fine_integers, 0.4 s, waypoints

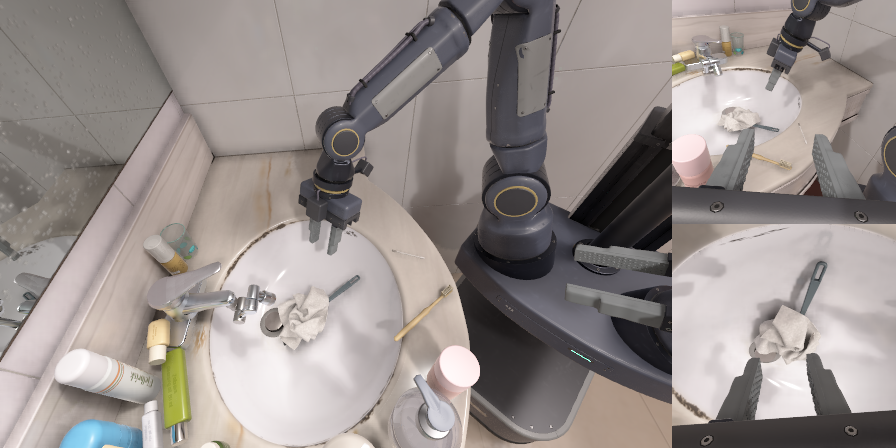R 383 -415 848, 35 3 -94, -8 100 0, 38. L 286 -62 1016, 16 -91 -37, -98 -17 0, 50. Camera 580 -127 1339, -39 -48 -78, -70 71 -9
38296,-41531,84831,-1043,27832,252,3786,28588,-6178,101597,16354,-13762,11091,4970

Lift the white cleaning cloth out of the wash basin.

40279,-41859,77003,-1036,27880,213,3786,28064,-10772,102939,15898,-13304,11434,4970
